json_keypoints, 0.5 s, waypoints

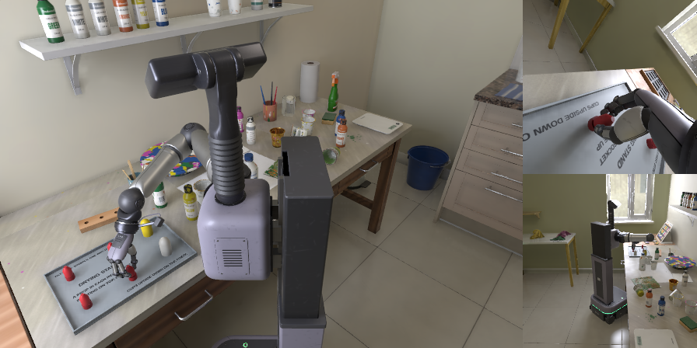R 366 -54 38, -7 2 -100, 38 93 0, 15, tips 13 23 104, 20 50 105, 5 51 105, -8 36 47. Base. Camera -37 577 784, 3 -83 -55, -100 -2 -2
{"arm": {"points": [374.1, -57.2, 157.9, 359.4, -70.5, 38.3, 372.7, -38.2, 38.2], "thumb": [12.8, 23.0, 104.3], "index": [19.9, 50.1, 105.0], "middle": [5.3, 51.0, 105.1], "ring": [-8.3, 35.9, 46.8]}, "base": [0.0, 0.0, 0.000]}

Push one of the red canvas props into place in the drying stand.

{"arm": {"points": [365.5, -55.0, 168.2, 360.2, -63.8, 48.2, 367.9, -44.9, 48.2], "thumb": [13.7, 39.0, 99.3], "index": [18.5, 43.2, 102.7], "middle": [5.0, 44.1, 102.1], "ring": [-8.2, 34.9, 47.7]}, "base": [-0.1, 0.0, 0.000]}
